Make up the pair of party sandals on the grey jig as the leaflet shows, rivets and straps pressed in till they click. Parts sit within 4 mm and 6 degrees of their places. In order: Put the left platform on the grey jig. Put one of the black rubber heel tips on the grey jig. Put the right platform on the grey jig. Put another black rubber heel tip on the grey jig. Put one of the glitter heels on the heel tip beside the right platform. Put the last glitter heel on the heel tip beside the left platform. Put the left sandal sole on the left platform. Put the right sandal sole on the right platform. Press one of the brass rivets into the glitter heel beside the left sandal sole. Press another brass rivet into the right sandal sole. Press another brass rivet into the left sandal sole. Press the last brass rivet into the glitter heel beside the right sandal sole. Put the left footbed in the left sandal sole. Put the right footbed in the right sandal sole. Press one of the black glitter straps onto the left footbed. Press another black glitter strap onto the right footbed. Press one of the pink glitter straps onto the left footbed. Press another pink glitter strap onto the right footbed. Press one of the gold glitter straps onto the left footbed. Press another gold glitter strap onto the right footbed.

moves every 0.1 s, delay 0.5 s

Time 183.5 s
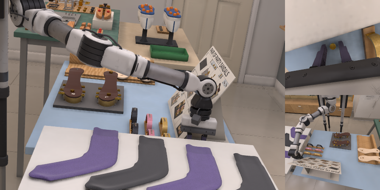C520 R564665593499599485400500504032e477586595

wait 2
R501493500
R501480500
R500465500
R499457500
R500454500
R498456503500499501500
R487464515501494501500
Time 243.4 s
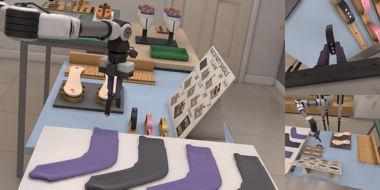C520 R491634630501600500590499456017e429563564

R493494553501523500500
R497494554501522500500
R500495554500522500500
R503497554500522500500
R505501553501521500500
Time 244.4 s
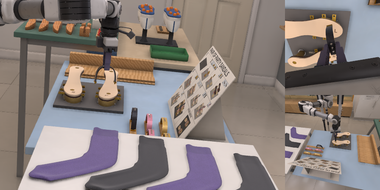C520 R481627686500600499526499403017e460555600

hold
hold
hold
R502501499
R502503499501501500500
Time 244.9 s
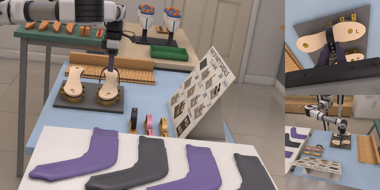C520 R484635703500600499504499400017e468560616

R501504499
R500504499
R500504500
R500505500
R500505500
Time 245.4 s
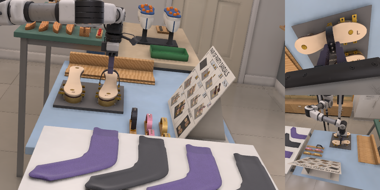C520 R484637703500600500504500400017e468561616

R500505500
R500505500
R500504500
hold
hold
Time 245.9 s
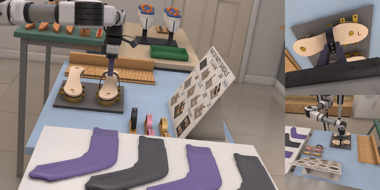C520 R484639703500600500503501400017e468562615

R500500500
R500498500
hold
R500498500
R500498500
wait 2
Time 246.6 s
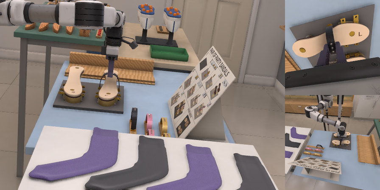C520 R484640703500600500503500400017e468563615

hold
R500500500
R500501500500500500515
R500501500500500500510
hold
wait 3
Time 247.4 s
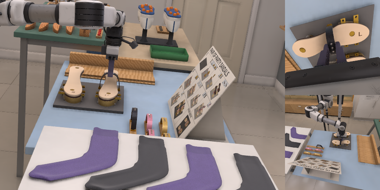C520 R484640703500600500503500400017e468563615

R500499500
R500491500
R501481498500501500500
R504474490500506500500
R508473480500513500500
R514482468500521500500
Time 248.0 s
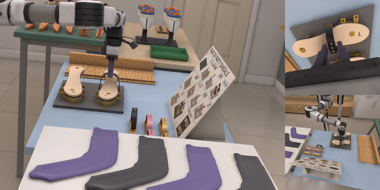C520 R484640703500600500503500400027e468563615

R518493458500528500505
R520501453499531500500
R521504453499531500500
R521505454500531500500
R520505454500531500500
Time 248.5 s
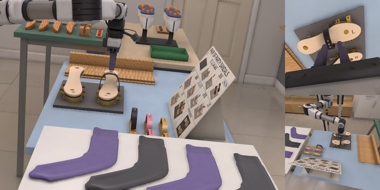C520 R486630698500600500494500400027e465557611

R520505453500531501500
R520506454500531500500
R521507454500531500500e486504479
R520508454500530500500e487506481
R519512456500529500500
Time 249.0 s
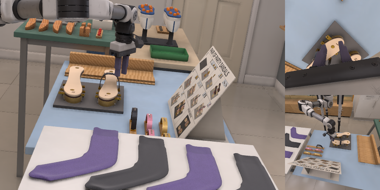C520 R496630674501600500441500419032e457554594

R518515460500527500500
R513516472500519500500
R507515485500510500500
R502509494499504500500
hold
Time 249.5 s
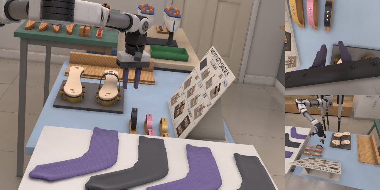C520 R507633648500600500406500466032e448555582

hold
R500508500
R500516500
R500518500
R500516500500500500476
